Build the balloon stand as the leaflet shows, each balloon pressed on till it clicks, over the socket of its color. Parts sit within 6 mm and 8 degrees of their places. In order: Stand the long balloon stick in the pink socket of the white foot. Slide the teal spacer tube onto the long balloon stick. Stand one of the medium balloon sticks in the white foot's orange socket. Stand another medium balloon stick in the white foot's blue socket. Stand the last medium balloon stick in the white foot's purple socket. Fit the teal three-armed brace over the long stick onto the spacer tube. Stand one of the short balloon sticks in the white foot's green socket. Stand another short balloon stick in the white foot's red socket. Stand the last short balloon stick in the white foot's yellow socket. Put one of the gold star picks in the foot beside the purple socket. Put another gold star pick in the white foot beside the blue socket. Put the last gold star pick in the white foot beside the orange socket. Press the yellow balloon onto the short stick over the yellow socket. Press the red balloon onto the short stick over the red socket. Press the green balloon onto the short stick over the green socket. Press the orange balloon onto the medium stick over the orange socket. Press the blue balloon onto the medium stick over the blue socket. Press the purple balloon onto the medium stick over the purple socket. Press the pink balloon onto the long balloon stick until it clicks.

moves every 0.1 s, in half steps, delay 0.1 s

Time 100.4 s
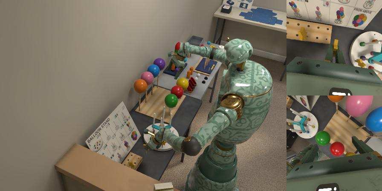C539 R562794678467593486462500593109e642768714 L519846549458587528555500583009e567760477

L616506541500522500500
L614506544501522498500
L612506552501522498500
L607506559500522500500e484536533
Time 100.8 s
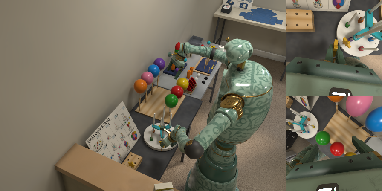C539 R562794678467593486462500593109e642768714 L545847558464586535569500572009e570765475

L597502567500520500500
L587500576500518500500
L570498584500516500500
L550496589501516498500e470542588
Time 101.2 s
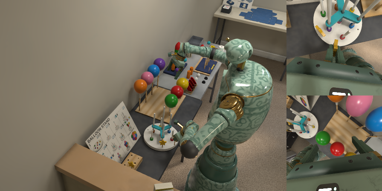C539 R562794678467593487462500593109e642769714 L566848572469586539579501561009e566775485

L528498594501512498500e468532596
L509502598500510500500e472524600
L491508601500508500500
L477514596
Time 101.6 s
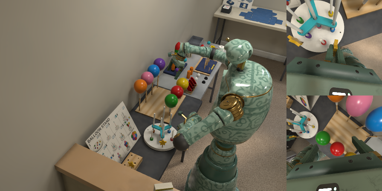C539 R562794678467593487462500593109e642769714 L573848593473587542585501553009e559783506

L474514578500502500500
L476512553
L486506526
hold
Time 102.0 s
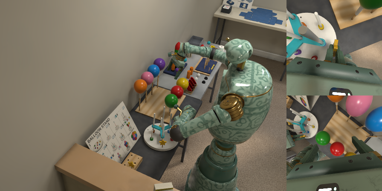C539 R562795679467593487462500593109e642769714 L568851611474587542586501551009e557785522

hold
hold
hold
hold
hold
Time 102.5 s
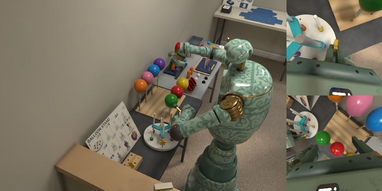C539 R562794678467593487462500593109e642769714 L568851612474587543586501551009e557785523

L501500498
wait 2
L500500500
L498504499
L498508499501502498500
L501510498
L501510498
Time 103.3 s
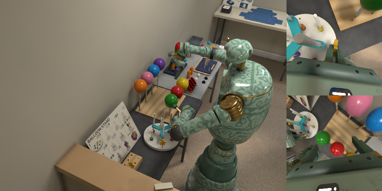C539 R562794678467593487462500593109e642769714 L567852612475587543586500550009e557785523

L500510500
L500510500
L500510500
L500510500
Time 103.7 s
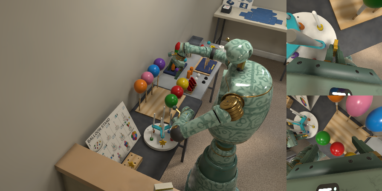C539 R562794678467593487462500593109e642769714 L567855612475587543587500550009e558786522

L500510500
L501510498
L501510498
L500510500
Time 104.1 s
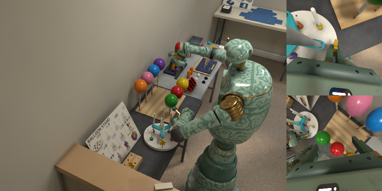C539 R562794678467593487462500593109e642769714 L567857612475587543587500550009e559788523

L500512500e500502504
L500510500e500500504
Le502500501
hold
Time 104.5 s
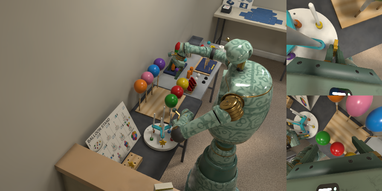C539 R562794678467593487462500593109e642769714 L567860612475587543587500550009e559788523

L501500498
hold
R502502501500498500500 L501500498500500500510
R509508513500490500500
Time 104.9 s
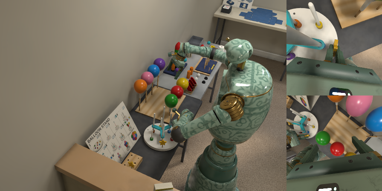C539 R562794678467593487462500593109e642768714 L567860612475587543587500550009e559788523

R519516526499482502500
R530526538499472502500
R535534549499464502500 L503496499
R538538555498460503500 L506478490
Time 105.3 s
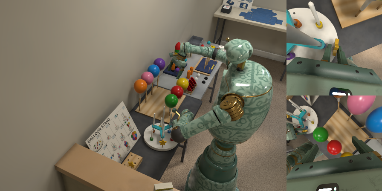C539 R566798684468593481450500587109e649770715 L567860611475587543587500550019e559788523

R542540557498456503500 L511458479
R542540557499456502500 L514444471
R540540556499456502500e529508499 L512440463500498500500e486470465
R541540555499454502500 L500442455500496500500
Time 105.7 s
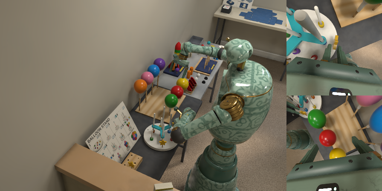C539 R574806695473592471428501569109e660770717 L569853608475587543587500550019e558786518

R539540554499454502500 L487448446500494500500
R539540554499454502500 L471454434500492500500
R537540550498452499500 L458462421500490500504
R533536542498452499500 L442472413500488500500e515446410
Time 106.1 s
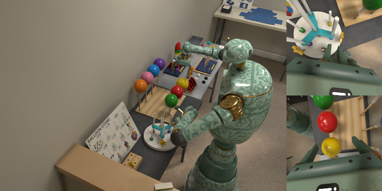C539 R584816709485591460406501535109e663772716 L567840595473586543584500554019e557777506

R528532534500454500500 L432482409498486499500
R519524522500464500500 L428492409498484499500
R511514509500474500500 L425498412499482502504
R506506502500486500500 L423504413499482502500
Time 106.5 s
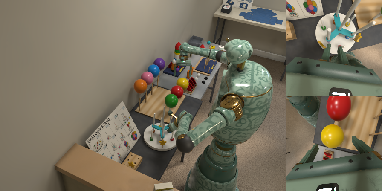C539 R590823716499590456400501505109e659775715 L555835578470587540579499561023e562766485

R501502498 L422510415500482500500
L422512415500482500500e530470460
L422514417500482500500
L421516419499482502500
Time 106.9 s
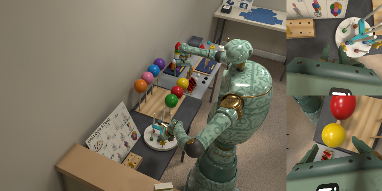C539 R591824716502589455400501496109e657775714 L538837559465587535570499571027e570759473

L421518419499482502500
L421522419500482500500
L422524422500480500500
L425526428499482502500
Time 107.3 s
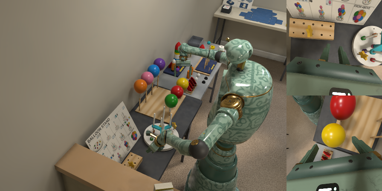C539 R591824716502590455400501497109e657775714 L517842538460587530558499581027e574757470

L429526436499484502500
L447522450500486500500
L464516467500490500500
L482508484
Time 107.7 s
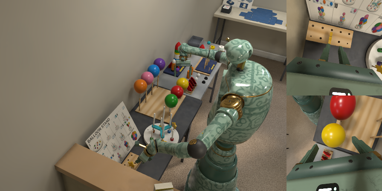C539 R591824716502590456400501497109e657775714 L502847524456586525547499588027e572759472

hold
hold
hold
hold
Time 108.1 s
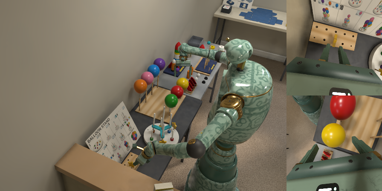C539 R591824716502590456400501497109e657775714 L500848522455586523546499589027e571759473

hold
hold
L502498501
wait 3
L492516505e486504515
L482534510498502499500
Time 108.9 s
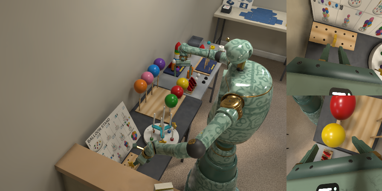C539 R591824716502590456400501497109e657775714 L500848522455586523546499589027e571759473

L476540511
L477540509
L483534508499500502500
L488524507
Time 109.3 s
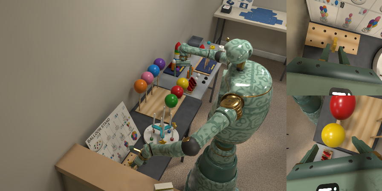C539 R591824716502590456400501497109e657775714 L495857525456587523546500589027e565763480

L494512501
L498502499500500500473
hold
hold
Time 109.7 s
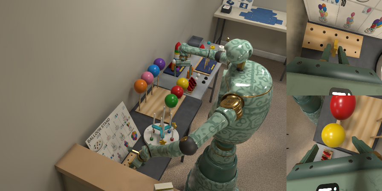C539 R591824716502590456400501497109e657775714 L493860525456587523546500589009e564766483

hold
L500494500
L500476500
L500454500
L502442501
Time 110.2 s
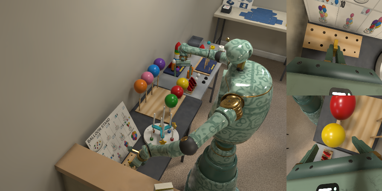C539 R591824716502590456400501497109e657775714 L493858526456587523547500588009e564765482

L503442502
L504456512500506500500
L507472526500514500500
L512480545500524500500
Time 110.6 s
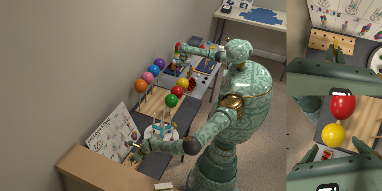C539 R591824716502590456400501497109e657775714 L494846527456587524548501588009e566759477

L516486565501534498500e485492516
L520490577501540498500e477492525
L523492583500544500500e477498528
L525496584500544500500
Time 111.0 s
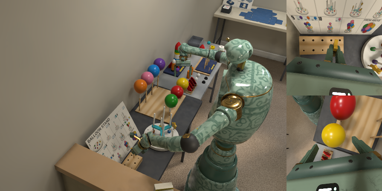C539 R591824716502590456400501497109e657775714 L497843540463587534568500573009e563757480

L525496584502542501500
L526498583500542500500
L527500584501544498500
L527502584501544498500
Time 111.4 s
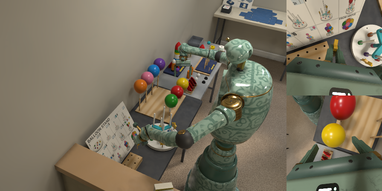C539 R591824716502590456400501497109e657775714 L502842556474587543586501551009e558760488

L527504581500544500500
L527504581500544500500
L527504581502542501500
L528508579502542501500e481516566
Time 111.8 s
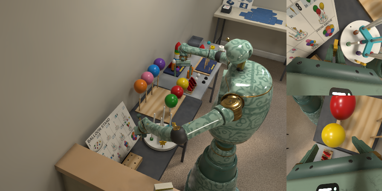C539 R591824716502590456400501497109e657775714 L509843578493587549599500514009e554764500

L528510579500542500500e484518573
L529512578499542502500e490526579
L528516575499542502500e496528585
L528520572500540500500e501526588
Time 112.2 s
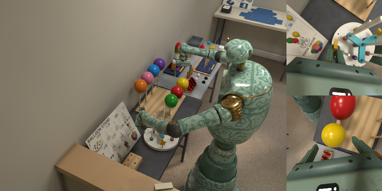C539 R591824716502590456400501497109e657775714 L515846595509587549598500481009e551769516

L526520564500538500500e506524587
L519518548500530500500
L513512532502520501500
L509506515
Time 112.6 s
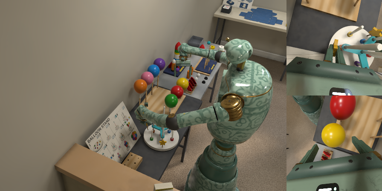C539 R591824717502590456400501497109e657775714 L520850609523587544589500454009e552775535

hold
hold
hold
hold
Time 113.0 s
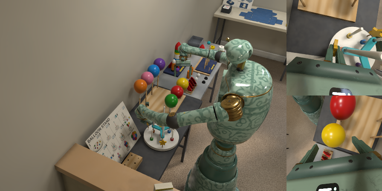C539 R591824716502590456400501497109e657775714 L521851611524587544587501451009e553776537

L500500500
L500502500
L498506499499502502500
L498510499
L500510500
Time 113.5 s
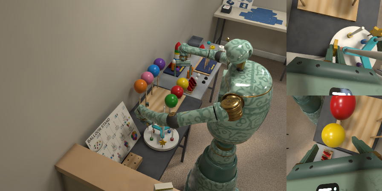C539 R591824716502590456400501497109e657775714 L521852611524587543587501450009e553776538

L500510500
L500510500
L501510498
L501510498
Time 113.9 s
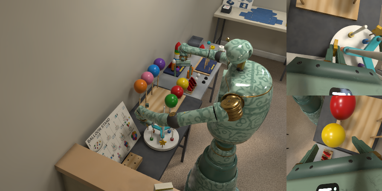C539 R591824716502590456400501497109e657775714 L521854612524587543587501450009e554778540

R500500500 L500514500
L500514500
L500510500
L500510500
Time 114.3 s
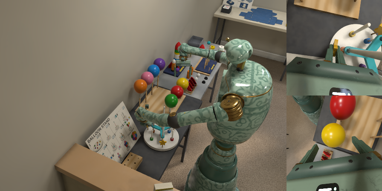C539 R591825717502590456400501497109e657775714 L521857612524587543587501450009e555779541

L500510500
L500510500
L501508498
hold
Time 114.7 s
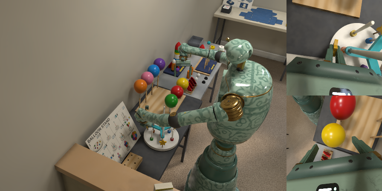C539 R591825716502590456400501497109e657775714 L521859612524587543587501450009e556781543

L500500500
hold
hold
R502516489 L500500500500500500510
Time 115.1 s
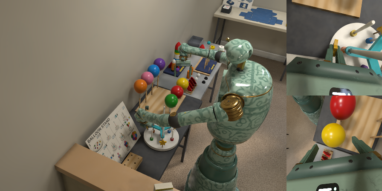C539 R591824716502590456400501497109e657775714 L521860612524587543587501450009e556781544

R504534479498498499500
R503544473
R501548472 L499496497
R503548473 L494476487
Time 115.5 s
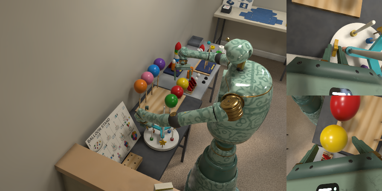C539 R592832712503589455400501496109e658778713 L521860612524587543587501450019e556781544

R503544476 L487452475
R501534479 L483438463
R501524487 L486432455500500500512e475456435
R501514491 L494438442e480456423
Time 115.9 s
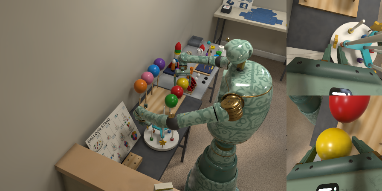C539 R592841707503589455400502496109e659784710 L518849605523587543587501450019e553776535

R501504498500500500460 L504448427499500497540e491464414
R501498498500500500460 L519462410501500498538e501470398
R501498498500500500460 L530474396501500498540e515476386
R503498499500500500490 L543488388501502498537e528484385
